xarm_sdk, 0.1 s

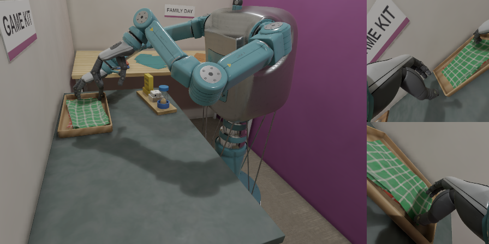R 679 -158 28, 19 0 -98, 97 15 19, 69, tips 17 5 124, 21 89 125, 4 89 125. L 597 95 177, 9 0 -100, -100 -2 -9, 45, tips 15 -16 124, 21 -77 126, 4 -77 125. Base. Camera 637 860 425, -33 -82 -46, -94 34 7
right.set_servo_cartesian([679.4, -158.2, 27.7, 169.1, 1.5, 98.6])
right.set_gripper_position(614)
right.move_thumb(16.5, 4.6, 124.5)
right.move_index(21.3, 88.8, 125.2)
right.move_middle(4.3, 89.1, 125.2)
left.set_servo_cartesian([597.4, 95.4, 177.2, -174.6, 0.2, -89.0])
left.set_gripper_position(402)
left.move_thumb(15.2, -16.4, 124.2)
left.move_index(21.1, -76.8, 125.8)
left.move_middle(4.1, -77.0, 125.3)
base.move(0.0, 0.0, 0.0)

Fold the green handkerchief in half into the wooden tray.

right.set_servo_cartesian([680.7, -160.3, 26.7, 168.9, 1.6, 98.7])
right.set_gripper_position(620)
right.move_thumb(15.7, 4.3, 124.5)
right.move_index(21.3, 89.1, 125.2)
right.move_middle(4.3, 89.3, 125.2)
left.set_servo_cartesian([597.7, 95.4, 176.8, -174.6, 0.2, -89.0])
left.set_gripper_position(405)
left.move_thumb(15.2, -16.5, 124.3)
left.move_index(21.1, -77.0, 125.8)
left.move_middle(4.2, -77.1, 124.7)
base.move(0.0, 0.2, 0.0)
